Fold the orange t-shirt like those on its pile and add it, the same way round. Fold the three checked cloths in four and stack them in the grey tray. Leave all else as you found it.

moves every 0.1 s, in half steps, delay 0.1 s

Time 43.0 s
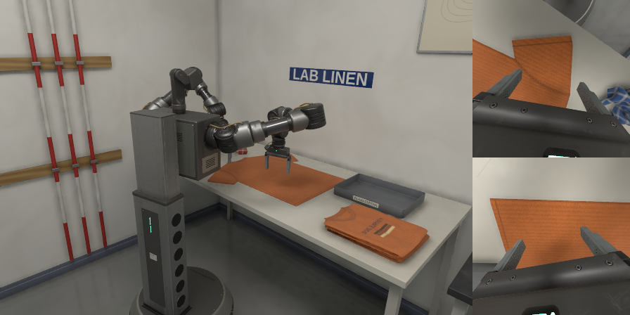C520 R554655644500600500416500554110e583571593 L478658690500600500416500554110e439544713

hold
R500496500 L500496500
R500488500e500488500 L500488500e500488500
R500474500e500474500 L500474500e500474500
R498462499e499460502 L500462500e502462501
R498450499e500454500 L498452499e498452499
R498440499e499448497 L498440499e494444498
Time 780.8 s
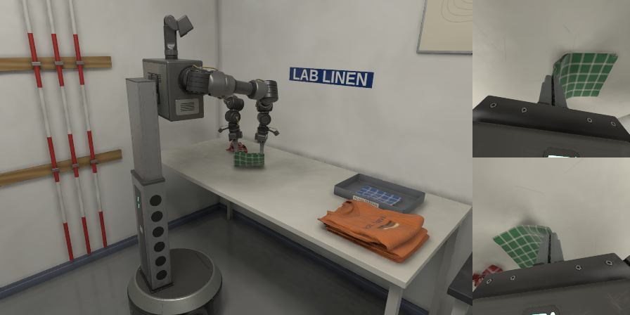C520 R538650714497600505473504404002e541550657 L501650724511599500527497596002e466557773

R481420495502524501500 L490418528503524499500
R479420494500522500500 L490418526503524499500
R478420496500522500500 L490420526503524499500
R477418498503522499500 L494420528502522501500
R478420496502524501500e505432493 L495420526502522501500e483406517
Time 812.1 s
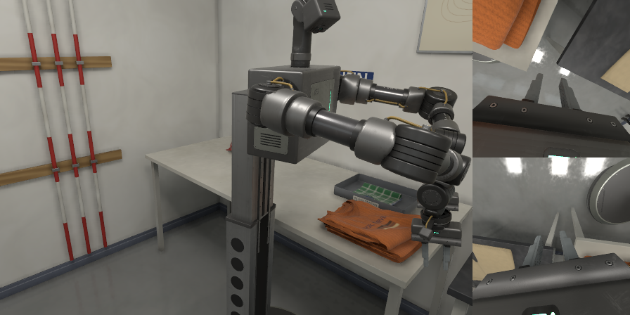C520 R634642430517598494417517553034e583550396 L662642474512598487583483447033e678548532

R502500501 B493501446
L501500503 B494501451
B495501457
R501500503 B496500464
L502500501 B496500471
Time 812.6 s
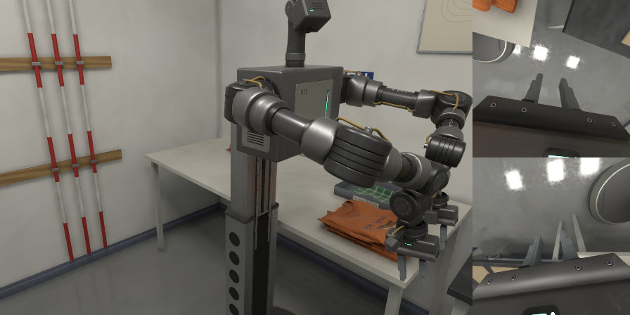C520 R610642415515598490430517569034e551550392 L646642453510598485570483431033e674548505

B497500478
B498500485
R503498503 L501498503 B500500493
L503500503 B497500497
B489500499
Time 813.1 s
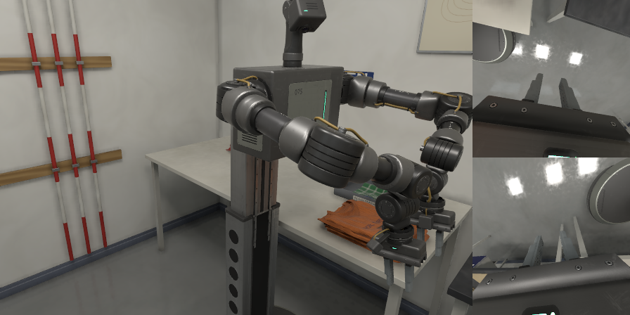C520 R603642413514598489434517573034e544550393 L641642448509598485566483427033e672548500

B478500500
R494496504 L494496504 B468500502
B458500502
B450500502
B443500502
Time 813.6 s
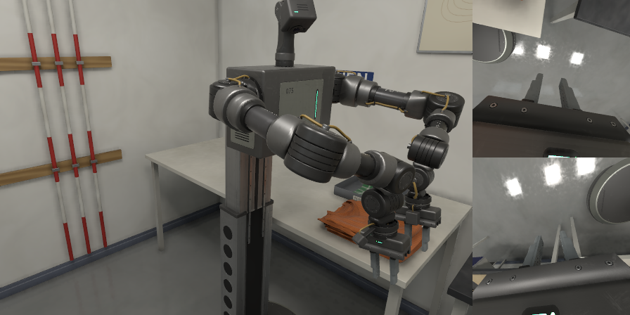C520 R593643423514598490434517573034e533550406 L632643459509598485566483427033e660548513

B436500501
B432500500
B429500500
B427500500
B427500500
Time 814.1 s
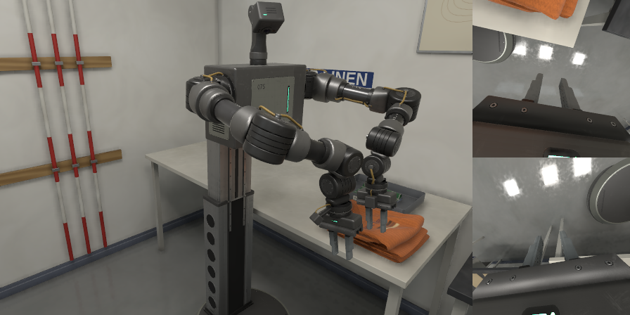C520 R571643450514598489434517573034e511550433 L610643485509598485566483427033e638548540

B430500500
B433500500
B438500499
B446500499
B452500500
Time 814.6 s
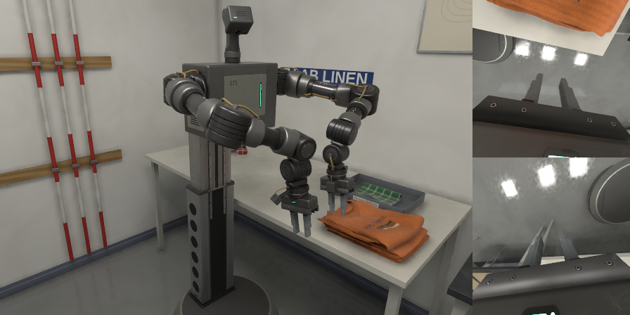C520 R551642474514598489434518573034e493550454 L590642509509598484566482427033e621548560

B462500500
B472500500
B483500500
hold
hold
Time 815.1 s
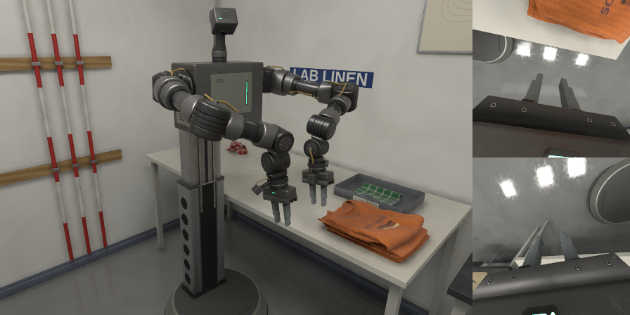C520 R539642488514598489434518573034e482550468 L578642523509598484566482427033e609548574

B500500499
B498500498
B496500498
B495500499
B495500500
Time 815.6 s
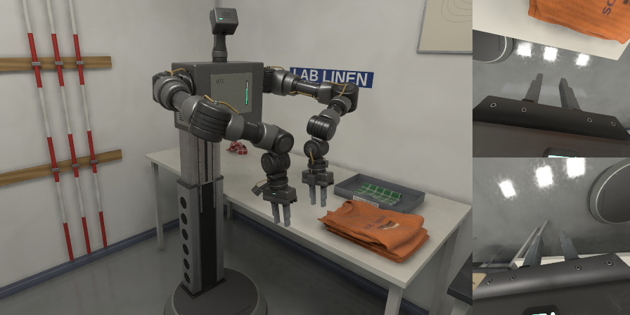C520 R539643488514598489434517573034e480550469 L578643524509598485566483427033e608548575

B494500500
B493500500
B492500500
B492500500
B491500500
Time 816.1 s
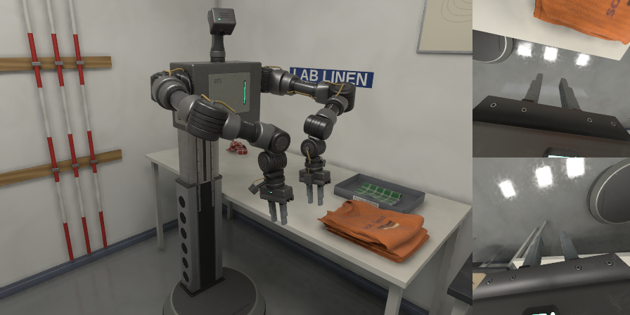C520 R537643491514598489434517573034e478550472 L576643526509598485566483427033e606548578

B490500500
B490500500
B489500500
B489500500
B489500501
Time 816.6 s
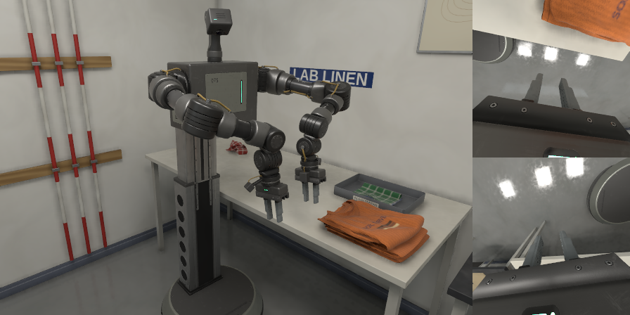C520 R534642494514598489434517573034e475550475 L573643530509598485566483427033e603548581

B489500501
B488500500
B488500500
B488500500
B489500500
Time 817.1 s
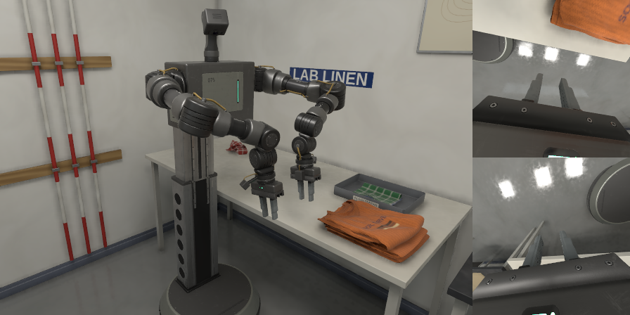C520 R530642499514598489434517573034e471550480 L568642535509598485566483427033e599548587

B489500500
B490500500
B490500500
B490500500
B491500500
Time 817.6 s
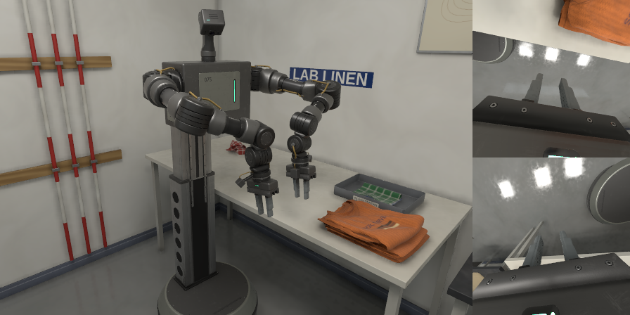C520 R526642504514598489434517573034e468550484 L565643539509598485566483427033e595548591

B492500500
B492500499
B493500499
B494500500
B495500500
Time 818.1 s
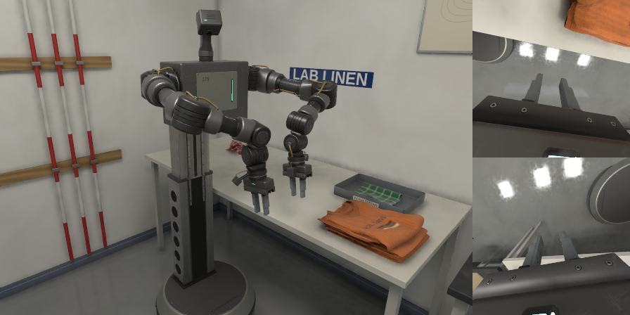C520 R523642506514598489434517573034e465550487 L562642542509598484566483427033e593548593

B496500500
B497500500
hold
B499500500
hold
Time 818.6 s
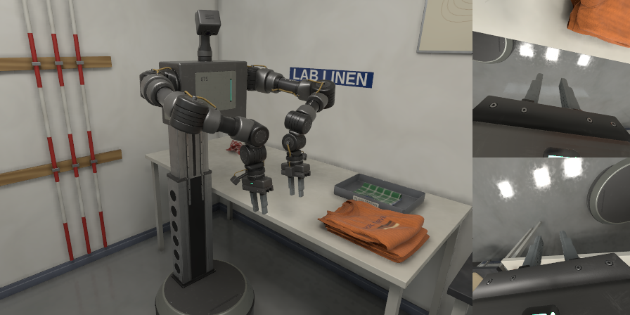C520 R522642508514598489434517573034e464550488 L561642543509598484566483427033e592548595

hold
hold
hold
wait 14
B500500505
B500500519
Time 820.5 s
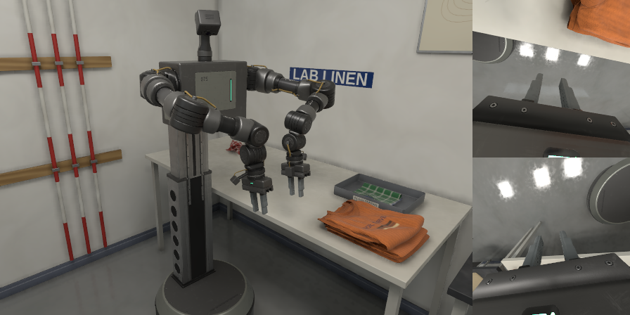C520 R523642508514598489434517573034e465550488 L561642543509598485566483427033e592548595

B500500536
R505500504 L503500503 B500500544
L504500506 B500500538
B500500521
B494500506
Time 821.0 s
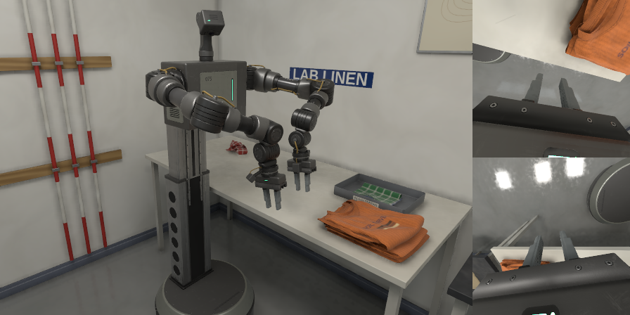C520 R537642517515598491426517565034e481550490 L571643557510598485574483435033e595548611

R492500493 L492498493 B484500499
B470500499
B458500500
B448500500
B440500501
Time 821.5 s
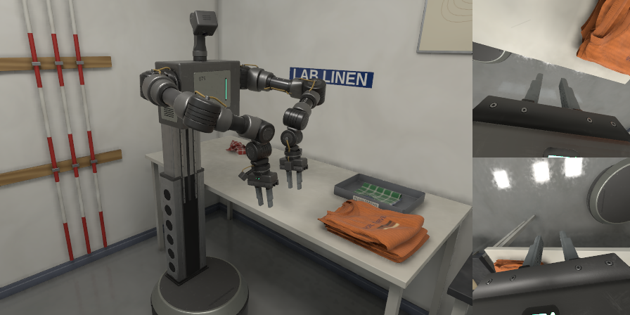C520 R524643527515598491426517565034e468550501 L559643567510598486574483435033e583548622

B435500501
B431500501
R497500497 L499500497 B433500500
B437500500
B441500500
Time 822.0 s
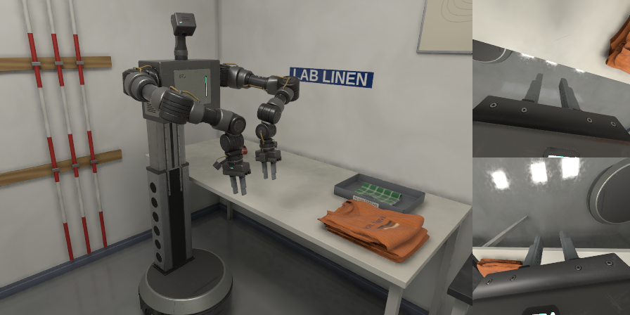C520 R499642551515598491426517565034e444550524 L534642590511598486574483435033e558548645

B450500500
B461500500
B473500500
B486500500
B496500503
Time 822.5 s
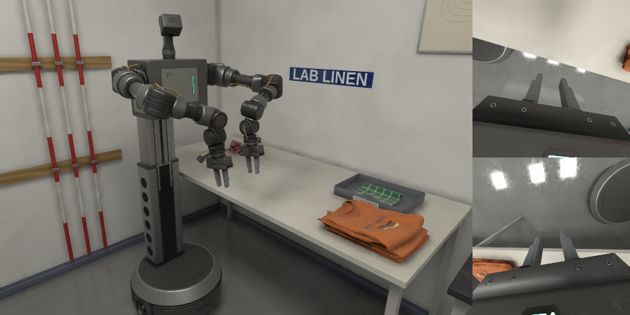C520 R486642563516598491426518565034e432550536 L521642603511598485574482435033e546548657

B500500508
B501500516
B500500524
B500500531
R501498504 B500500538
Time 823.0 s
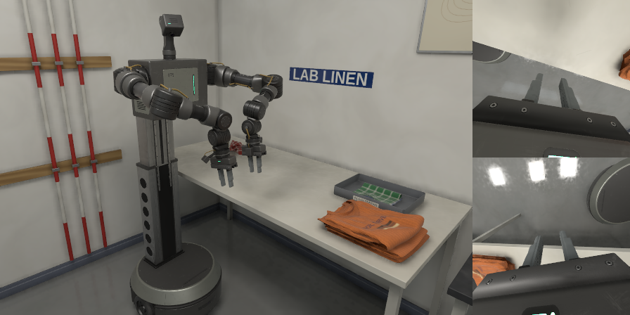C520 R492643567516598492423517561034e437550538 L525643609511598486577483439033e546548663

L501500503 B500500546
B500500553
B500500559
B500500565
R499498504 L499498504 B500500570
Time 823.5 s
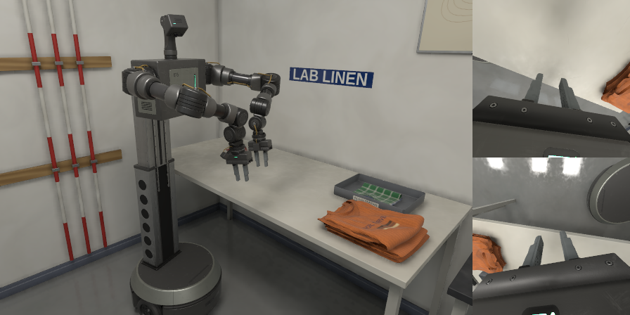C520 R510643584517598495413517546034e459550545 L534643630513598489587483454033e546548686

B500500575
R501500503 B500500579
R502500501 B500500583
B500500585
L499500502 B500500586
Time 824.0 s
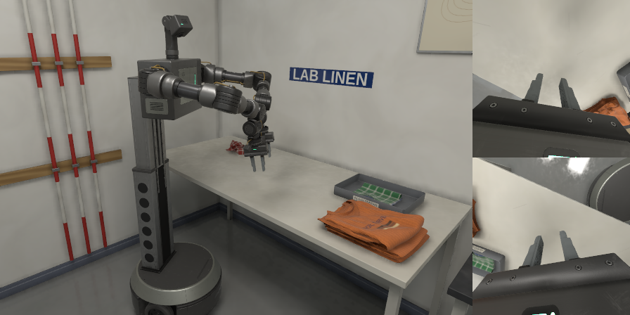C520 R530643616518598500404517521034e491550563 L541642667516598493596483479033e537548723

B500500588
B500500590
B500500590
B500500590
B500500588
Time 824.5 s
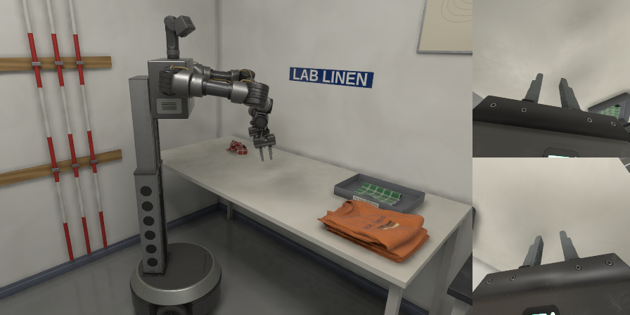C520 R542642656517598505402517490034e521550594 L536643708518598498598483510033e515548760

B500500586
B500500584
B500500580
B500500576
B500500571
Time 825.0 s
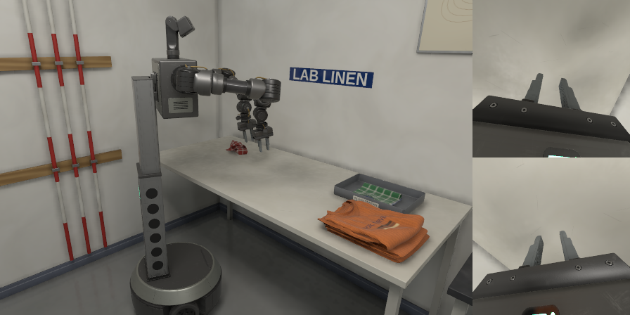C520 R540642700514598510410517459034e541550638 L518643748517598503590483541033e478548792

B500500566
B500500560
B500500553
L501500498 B500500547
R501500496 B500500541
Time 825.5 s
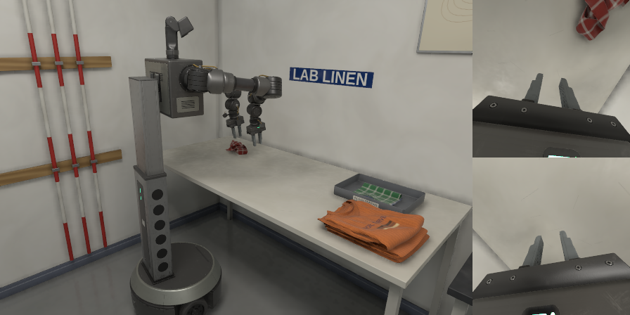C520 R532642726512598513421517441034e545550667 L500643768516598507579483559033e452548804

B500500534
B500500526
L503498499 B500500518
R501500496 L503498497 B500500510
hold
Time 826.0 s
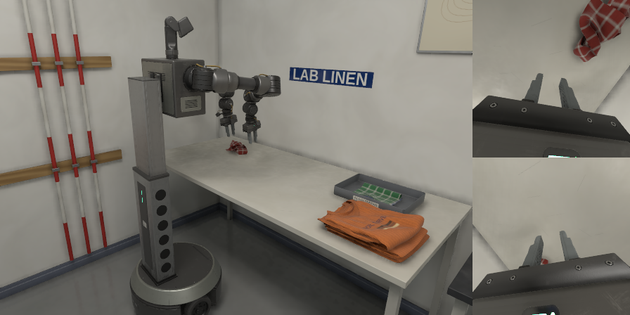C520 R527642736511598514426517435034e546550677 L492643776516598508574483565033e441548807

hold
hold
hold
hold
L497500508
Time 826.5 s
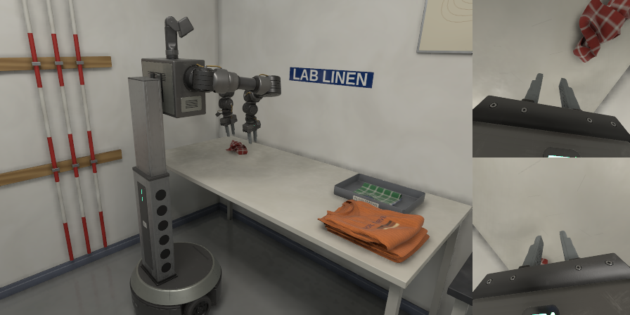C520 R527643736511598514426517435034e546550678 L492642776516598508574483565033e441548807

L494502517500500500503
L488506534499500502500
L481508551499502502500
L475510569499502502500
L470512583499502504500
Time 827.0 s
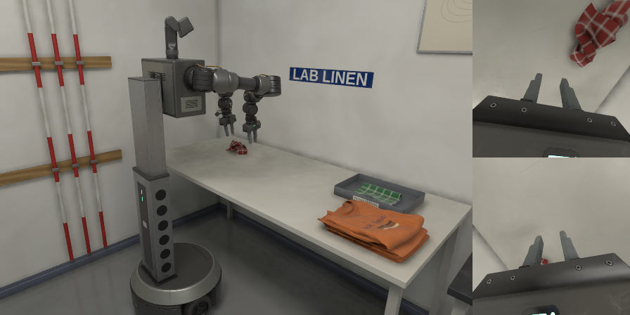C520 R527643736511598514426517435034e546550678 L489644784515599508575484564036e435548811

L468514588499502504500
L469514591501502504504
L470514589501502503500e457494525
L470512589501502503500
L470512589499502504500
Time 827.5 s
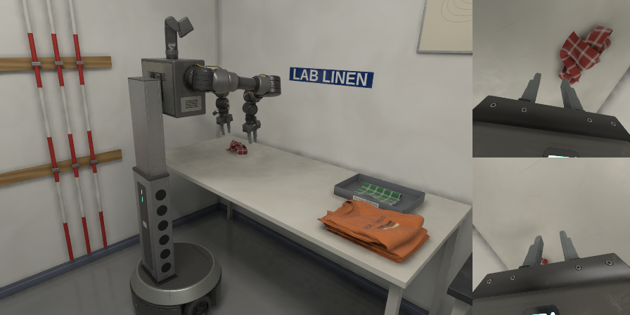C520 R527643736511598514426517435034e546550678 L482647806512599508576486563040e424548818

L470512589499502504503
L470514589499502504500
L468514586
L472512577501502503500
L476508566501502503500
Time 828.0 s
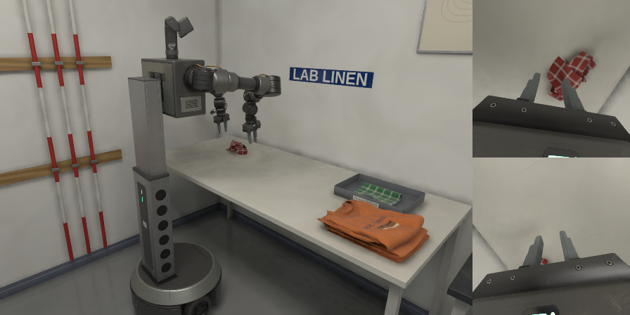C520 R527642736511598514426517435034e546550678 L475650826509599506577489562043e417549821

L485504548
L491504531
L495502513
hold
hold
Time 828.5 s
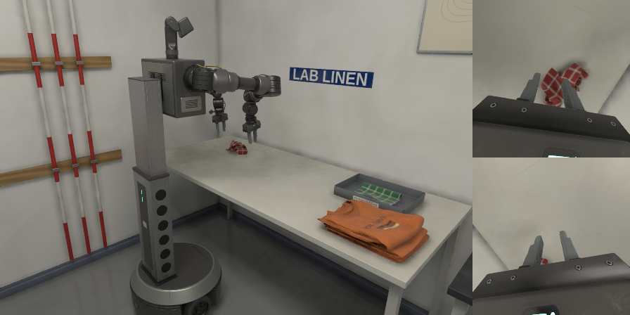C520 R527643736511598514426517435034e546550678 L473651833508599507578489562043e415550821

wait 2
L504506501499504502500
L507514498499508502500
L514528497499516504500
L519538494499522504496
L524546494498528506500
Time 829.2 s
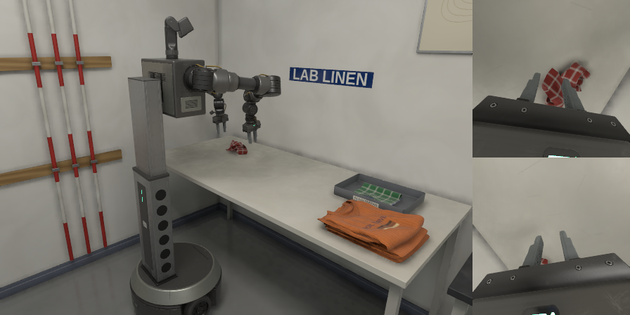C520 R527642736511598514426517435034e546550678 L474654833507600506581491558043e418551820

L525550494498530506493e555528467
L525548494498530506500
L524546494498528506500
L517534495499520504500
L510524497499514502500
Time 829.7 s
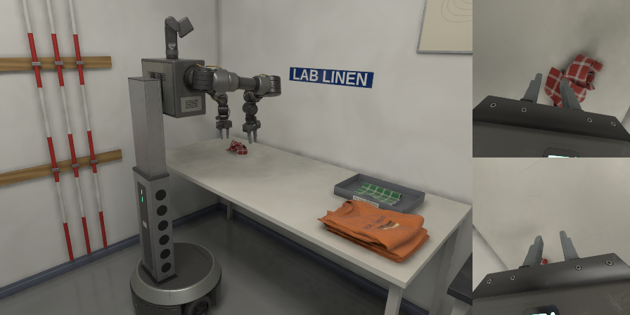C520 R527643736511598514426517435034e546550678 L480665832504600502593496538036e430558812

L504510499
L503504499500504500500
hold
hold
hold
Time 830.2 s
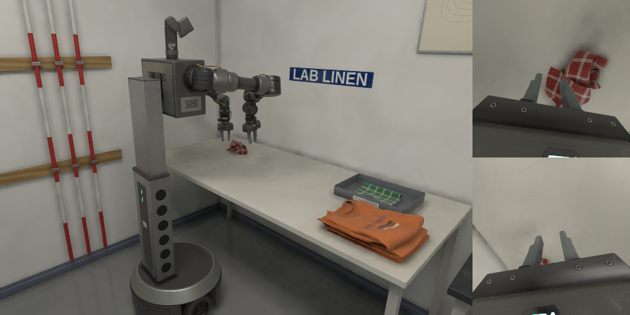C520 R527642736511598514426517435034e546550678 L481668831503600502595497531036e434561809

L500506500
L503512499501502498497
L503526497501506498500
L508536496501510498500
L508546496501512498497
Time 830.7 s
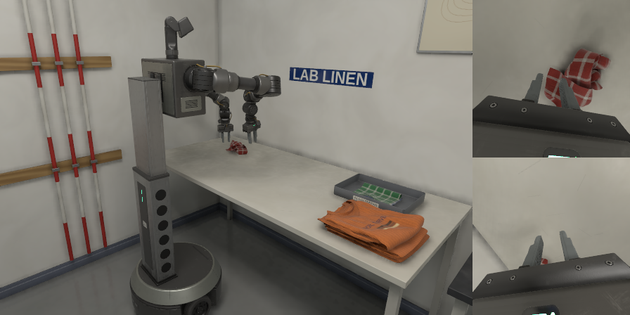C520 R527642736511598514426517435034e546550678 L482672831503600502596496528033e435565807

L508548495499514497496
L505544498499514497500
L503538497499512497500e512546468
L502530501
L500526500
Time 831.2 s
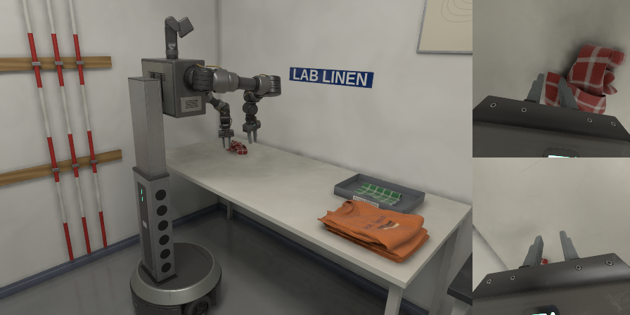C520 R527642736511598514426517435034e546550678 L483682830505600500598495519029e438575800

L500520500
L501516498
hold
L500504500
hold
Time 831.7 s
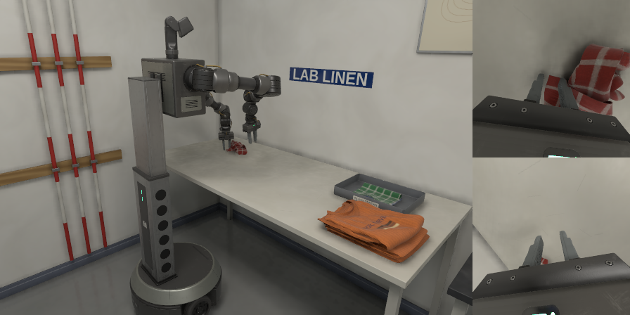C520 R527642736511598514426517435034e546550678 L483685830505600501598495519030e440579796

hold
L500504500501500498496
L502504501501500498492
L504504501
L506504502501500498488
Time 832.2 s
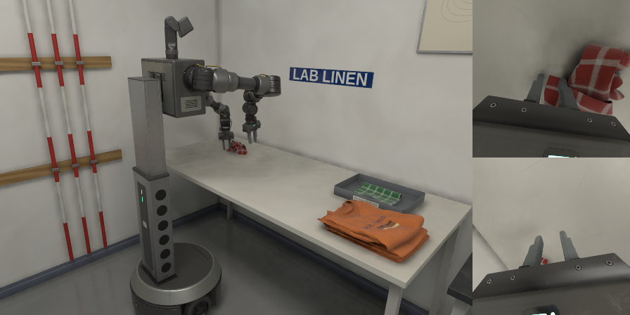C520 R526642736511598514426518435034e546550678 L483685830506600501598494519022e440579796

L506504502501500496500
L508504503501500496496
L508504503499500496500
L508504501499500497493
L508502501501500498493
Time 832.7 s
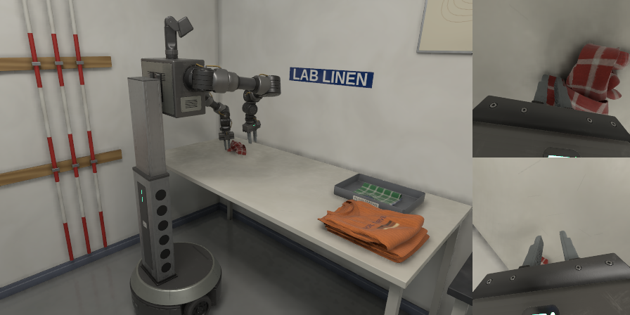C520 R526642736511598514426518435034e546550678 L485685831508600501598492519007e439579796

L508504501
L504502501501500498495
L502502501
L498502499500500500500
L498500499
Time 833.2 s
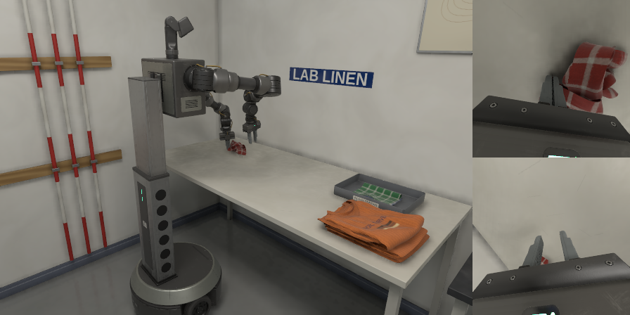C520 R527642736511598514426517435034e546550678 L486685831509600502598491519001e440579796

L497498501
hold
L500496500
L501494498
L500490500
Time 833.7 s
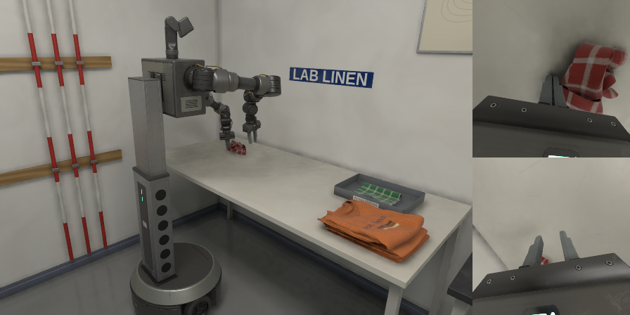C520 R527643736511598514426517435034e546550678 L486684831509600502598491519001e439579796

L500488500
hold
hold
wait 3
L498500499
hold
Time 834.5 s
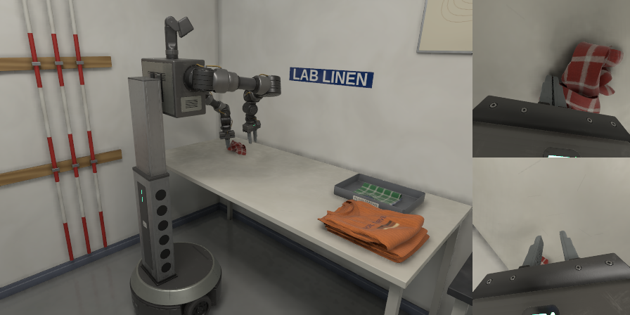C520 R527642736511598514426517435034e546550678 L486683831508600502598491519001e439577798

hold
hold
L500494500
L500488500
L499476497502498501500
L499470496501498503500
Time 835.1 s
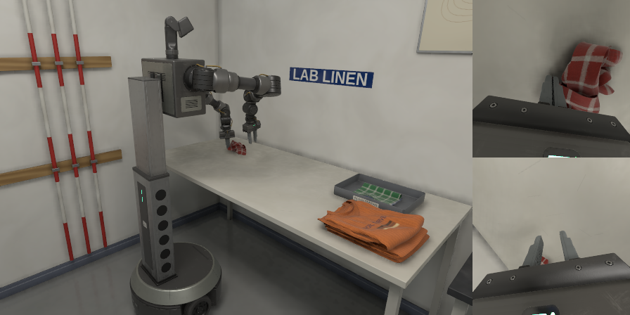C520 R527643736511598514426517435034e546550678 L486681831508600502598491519001e437574801

L501458496503496503500
L500454494
L502448494503496503500
L499450496
L501454496503496503500
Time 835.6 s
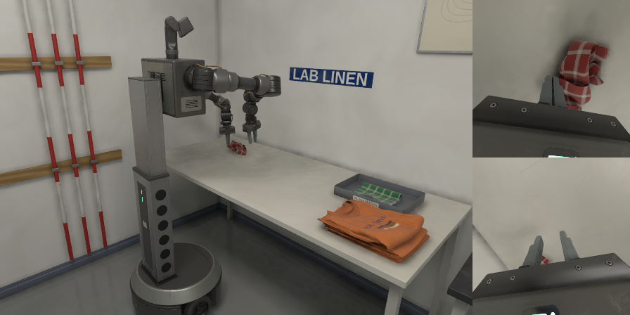C520 R527643736511598514426517435034e546550678 L486671830506600504597493521001e435565807

L499460496
L502472494501498503500
L499480497
hold
hold
